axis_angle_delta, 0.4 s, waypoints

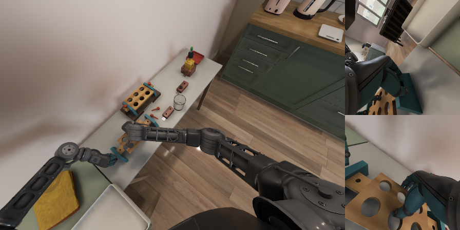R 516 138 931, 1 -1 -100, 88 48 1, 65, tips 16 6 125, 24 86 126, 7 86 125, -10 43 56. L 409 276 937, 21 -29 -93, 82 58 1, 14, tips 15 -27 124, 15 -67 125, 7 -44 74, -10 -40 66. Base. Camera 217 -23 1655, 40 -16 -90, -38 -92 0

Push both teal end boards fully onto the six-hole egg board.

right position: -0.1 0.0 0.1; rotation: 0.51 0.80 -0.30 0.5; gripper: 5.1; thumb: 0.2 2.1 -0.1; index: -0.1 -0.9 0.0; middle: 0.0 -1.1 -0.2; ring: 0.0 -0.1 0.1
left position: 0.3 -0.2 -0.5; rotation: 0.12 0.08 -0.99 6.2; gripper: 1.5; thumb: 0.0 0.0 0.0; index: 0.1 0.0 0.0; middle: 0.0 0.0 -0.1; ring: 0.0 -0.1 -0.1
